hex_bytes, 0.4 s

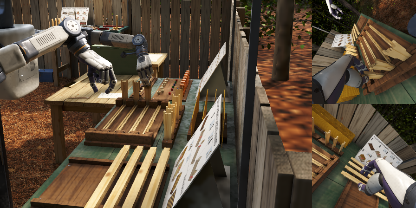R -186 347 1258, 0 100 0, 98 0 -18, 28, tips 15 25 124, 24 68 126, 6 68 125, -10 40 66, -21 39 59. L -44 480 1839, 35 93 -9, 15 4 99, 5, tips 15 -35 124, 24 -55 126, 7 -56 126, -10 -40 61, -21 -37 54. Base. Camera 603, 0 30 95, 100 0 0

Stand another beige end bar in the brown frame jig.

800800800800800800B5B8008008008008008008008008008008008008008008007A47E471A800800800AB67FD8CB80F80D72A80780073680880280181A8047FC81A800800800
